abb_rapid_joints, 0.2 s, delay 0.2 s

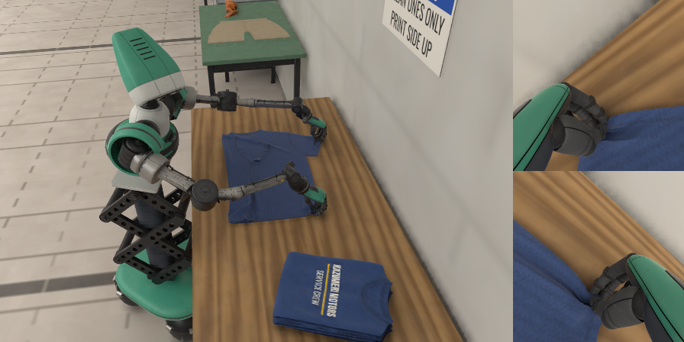R joints 72 21 -60 58 48 -57 19, 704 -124 814, -2 1 -100, 97 23 -2, 0, tips 16 45 121, 22 59 125, 5 56 124, -13 54 122, -27 56 109. L joints 72 33 -50 43 47 -54 18, 723 385 814, -1 -1 -100, -98 -22 1, 0, tips 17 -48 120, 24 -58 125, 4 -56 124, -12 -53 122, -27 -55 109. Torso joints 215. Base. Camera 646 -1492 2019, -10 80 -60, 99 10 -3
T_ROB_R: MoveAbsJ [72.1,21.3,-60.1,58.0,48.1,-57.5,19.4], vmax, fine, tool0;
T_ROB_R: g_MoveTo 0.0;
T_ROB_R: Set_thumb [16.0,45.4,120.8];
T_ROB_R: Set_index [21.7,58.8,124.8];
T_ROB_R: Set_middle [4.5,56.4,123.8];
T_ROB_R: Set_ring [-12.6,54.1,121.9];
T_ROB_R: Set_little [-27.5,56.2,109.2];
T_ROB_L: MoveAbsJ [72.1,33.5,-49.7,42.9,47.2,-54.0,18.0], vmax, fine, tool0;
T_ROB_L: g_MoveTo 0.0;
T_ROB_L: Set_thumb [17.2,-47.5,120.4];
T_ROB_L: Set_index [23.9,-57.8,125.0];
T_ROB_L: Set_middle [3.8,-55.7,124.1];
T_ROB_L: Set_ring [-12.5,-53.3,121.6];
T_ROB_L: Set_little [-27.4,-55.0,109.4];
Set_torso [214.9];
Set_base [0.0,0.0,0.0];

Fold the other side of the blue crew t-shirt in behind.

T_ROB_R: MoveAbsJ [72.1,20.9,-60.2,57.1,48.3,-57.5,19.0], vmax, fine, tool0;
T_ROB_R: Set_thumb [20.0,71.1,106.9];
T_ROB_R: Set_index [19.9,38.8,116.8];
T_ROB_R: Set_middle [4.5,47.4,120.8];
T_ROB_R: Set_ring [-12.6,52.8,122.0];
T_ROB_R: Set_little [-27.5,54.7,109.2];
T_ROB_L: MoveAbsJ [72.2,33.2,-49.8,42.3,47.3,-54.1,17.6], vmax, fine, tool0;
T_ROB_L: Set_thumb [19.5,-71.0,106.5];
T_ROB_L: Set_index [20.2,-39.0,116.9];
T_ROB_L: Set_middle [4.8,-46.7,120.1];
T_ROB_L: Set_ring [-12.5,-52.2,121.6];
T_ROB_L: Set_little [-27.1,-54.5,109.4];
Set_base [-0.1,0.0,0.0];
